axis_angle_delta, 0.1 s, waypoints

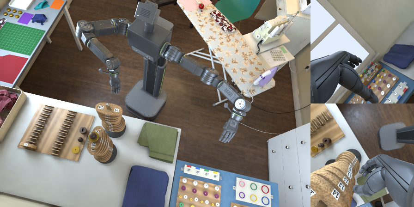R 516 26 400, 74 52 -44, -35 -26 -90, 31, tips 13 17 105, 17 61 105, 4 61 105, -10 62 102, -23 63 92. L 400 756 490, 30 2 -95, -95 -9 -30, 81, tips 13 10 103, 18 -89 104, 3 -90 105, -11 -90 102, -24 -88 86. Base. Camera 933 514 1569, -39 -16 -90, -53 84 8

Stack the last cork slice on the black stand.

right position: 0.0 -1.3 -0.3; rotation: 0.62 -0.78 0.00 0.1; gripper: 2.6; thumb: 0.0 0.6 -0.1; index: 0.0 -0.2 0.0; ring: 0.0 -0.2 0.0; little: 0.0 -0.2 0.0
left position: 0.0 0.0 0.1; rotation: 0.20 0.84 -0.51 0.5
base: 0.0 0.0 0.0
